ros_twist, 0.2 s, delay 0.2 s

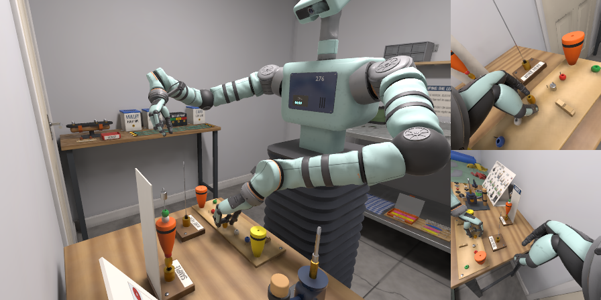R 541 -185 250, -24 35 -91, 82 57 0, 12, tips 13 22 104, 13 57 106, 5 37 63. L 479 56 25, -9 -34 -94, -97 26 0, 14, tips 13 -21 104, 13 -58 105, 6 -37 62. Base. Camera 812 530 407, -55 -79 -28, -82 57 1

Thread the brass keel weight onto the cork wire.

right_twist: {linear: {x: 0.000, y: 0.000, z: 0.000}, angular: {x: 0.00, y: 0.00, z: 0.00}}
right_gripper: {position: 0.012}
right_thumb: {thumb_x: 0.000, thumb_y: 0.000, thumb_z: 0.000}
right_index: {index_x: 0.000, index_y: 0.000, index_z: 0.000}
right_middle: {middle_x: 0.000, middle_y: 0.000, middle_z: 0.000}
left_twist: {linear: {x: 0.000, y: 0.000, z: 0.000}, angular: {x: 0.00, y: 0.00, z: 0.00}}
left_gripper: {position: 0.004}
left_thumb: {thumb_x: 0.000, thumb_y: -0.010, thumb_z: 0.000}
left_index: {index_x: 0.000, index_y: 0.018, index_z: 0.000}
left_middle: {middle_x: 0.000, middle_y: 0.000, middle_z: 0.000}
cmd_vel: {linear: {x: 0.000, y: 0.000}, angular: {z: 0.00}}
